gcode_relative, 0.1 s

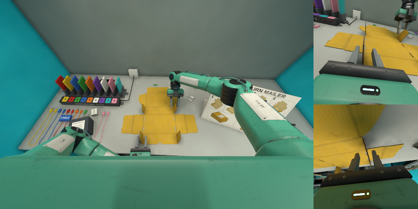R 591 -130 52, -58 -1 -81, 2 -100 0, 37. L 354 92 40, 99 1 -15, 1 -100 0, 37. Base. Head 0 55. Camera 128 0 733, 57 0 -82, 0 -100 0

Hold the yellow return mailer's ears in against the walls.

T1 G91 G1 X0.0 Y0.0 Z0.0 A0.0 B0.0 C0.0 S0.0
T2 G91 G1 X0.0 Y0.0 Z0.0 A0.0 B0.0 C0.0 S0.0
